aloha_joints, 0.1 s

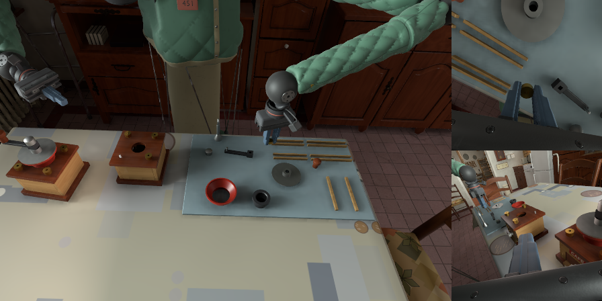R joints 81 131 -118 139 -5 33 60, 324 -470 183, 70 68 -22, 70 -72 0, 0. L joints 94 47 -116 133 76 -71 -89, 522 145 69, 0 0 -100, 5 -100 0, 18. Torso joints 643. Base. Camera 1078 -175 716, -63 19 -75, 26 97 3
[1.648, 0.819, -2.027, 2.322, 1.326, -1.245, -1.559, 0.17, 1.406, 2.293, -2.056, 2.433, -0.083, 0.576, 1.039, 0.00, 0.643, 0.000, 0.000, 0.000]

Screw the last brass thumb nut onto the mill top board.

[1.627, 0.750, -1.971, 2.311, 1.350, -1.279, -1.190, 0.08, 1.403, 2.295, -2.050, 2.436, -0.083, 0.576, 1.042, 0.00, 0.641, 0.000, 0.000, 0.000]
